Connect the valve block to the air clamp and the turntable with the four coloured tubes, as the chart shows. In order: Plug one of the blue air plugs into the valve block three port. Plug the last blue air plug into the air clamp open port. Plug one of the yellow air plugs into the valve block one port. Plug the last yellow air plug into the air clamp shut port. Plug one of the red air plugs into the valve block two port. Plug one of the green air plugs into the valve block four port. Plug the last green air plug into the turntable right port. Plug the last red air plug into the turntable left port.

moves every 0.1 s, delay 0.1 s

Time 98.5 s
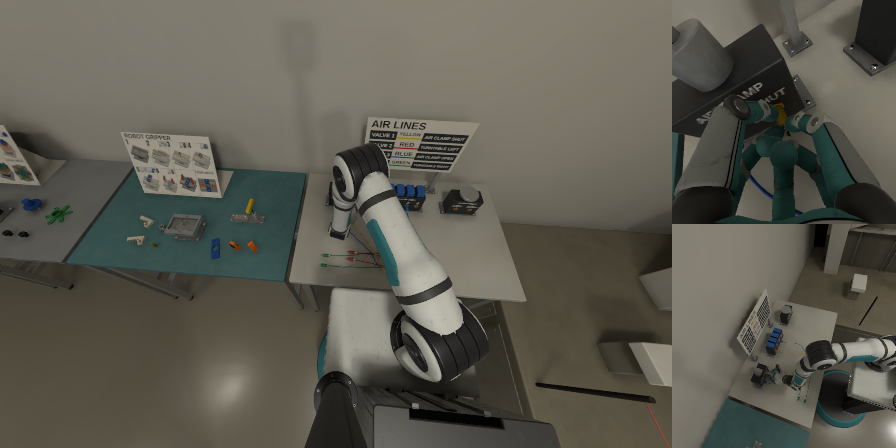C559 R514721407520555581508582443027t500477645i510502645m490486610r513481586l490500644e512587335

hold
R501499497
Ri487501492
Ri506498500l495498500
Ri507498500l493498500
hold
Ri507498500l493498500
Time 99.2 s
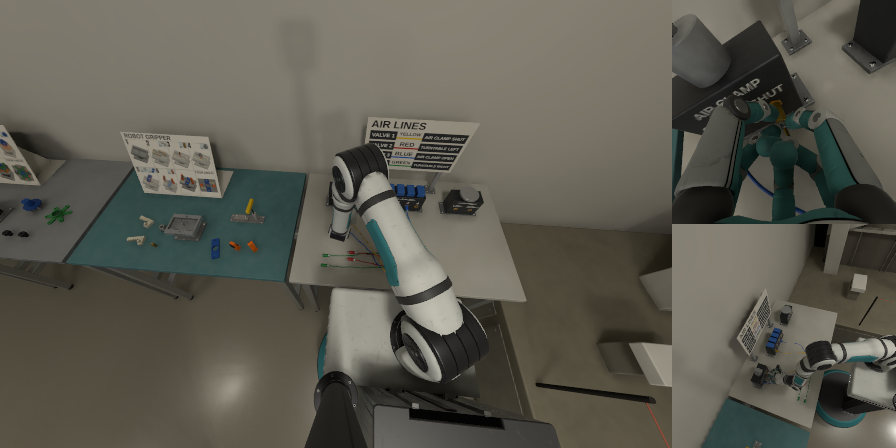C559 R515721406520555581509582443027t500477645i514498645m490486610r513481586l486497644e512587335

Ri506496500l492496501
Ri507495501l492496502
Ri505496502l495497502
Rl498499502
hold
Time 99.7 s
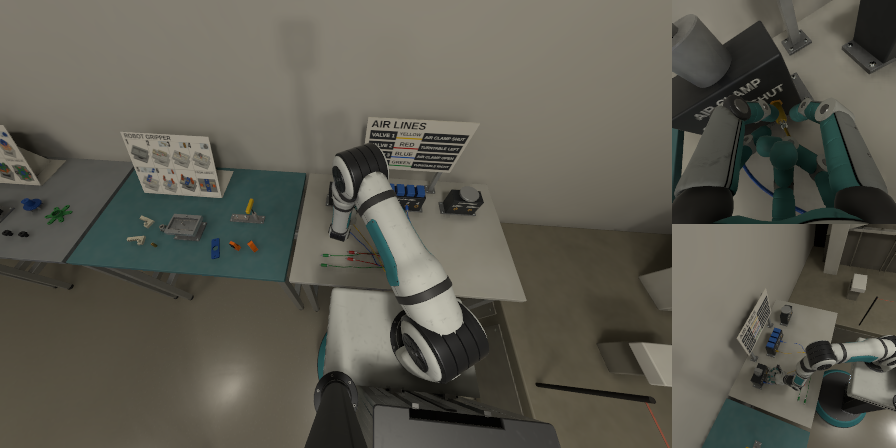C559 R515721406520555581508582443027t500477645i523493646m490486610r513481586l476493647e512587335

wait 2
R499492492500499500500t500499501
R497484484498498498500t500498501
R497478476493495494500t500497502
R500477471487492489500
R503481469480488485500
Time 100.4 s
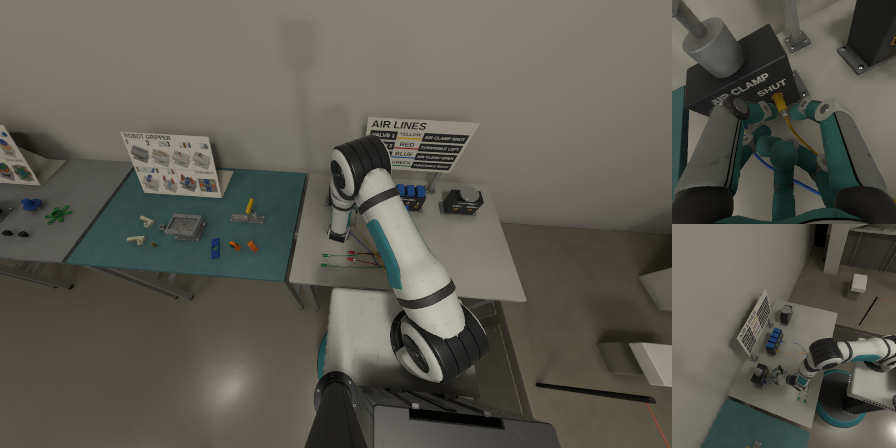C559 R513714399519559578517577438028t500474646i523493646m490486610r513481586l477493647e511580332

R505486470476485483500
R507489473476484486500
R507491476477483490500
R507493478478482493500
R507494480480482497500
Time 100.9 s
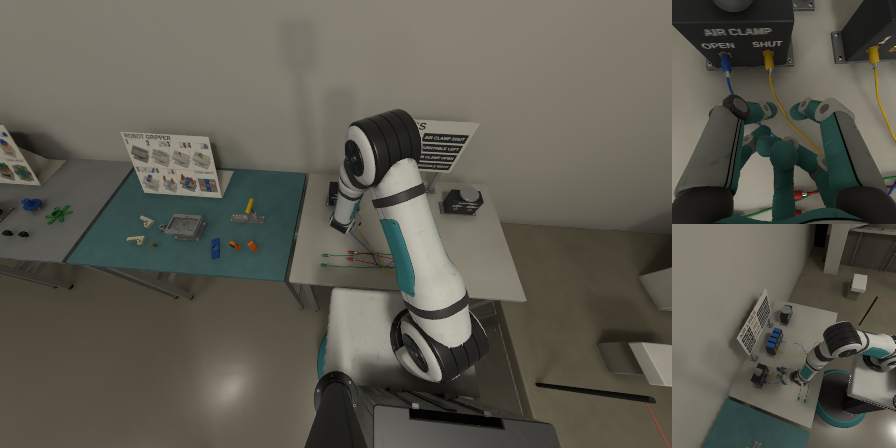C559 R515709385518580557550543424029t500473647i523493646m490486610r513481586l477493647e517561323

R507495481483483500500
R508496481485483503500
R508496481486482506500
R508497482487482508500
R509498481489482509500
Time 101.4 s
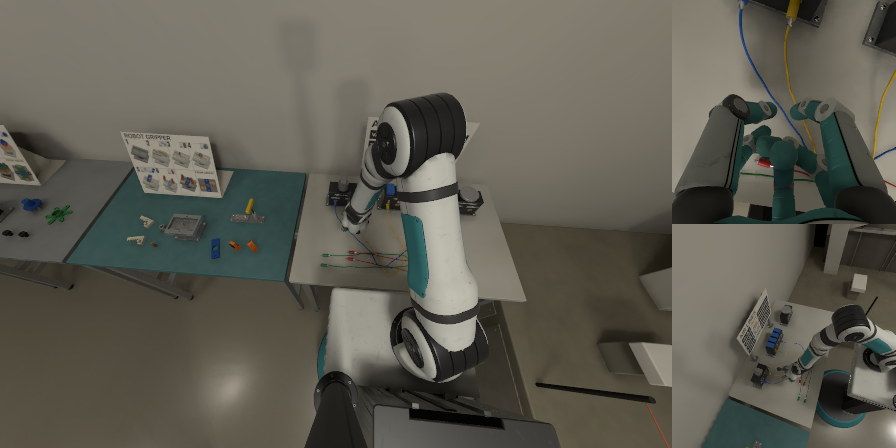C559 R518707373499595531576521438029t500473647i523493646m490486610r513481586l477493647e528553319

R510500480491482510500
R511501480493483512500
R511503480494484514500
R511505481497487514500
R511507483501490515500
